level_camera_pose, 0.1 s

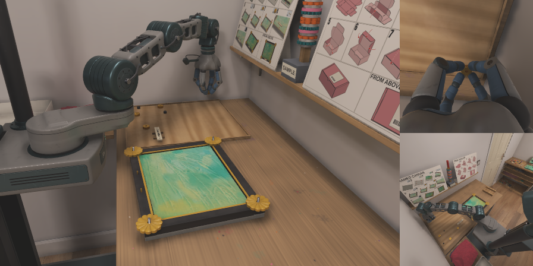R 35 434 1326, 1 100 0, 41 -1 91, 19, tips 0 -19 157, 19 0 157, 0 20 157, -20 0 157. Base. Camera 520, 0 44 90, 100 -1 0
R509609581501600500541499591019t500500500i500500500m500500500r500500500 B500500500

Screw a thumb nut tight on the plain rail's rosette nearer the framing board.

R509604569500600500520500598005t500515492i478500487m500476487r522500487
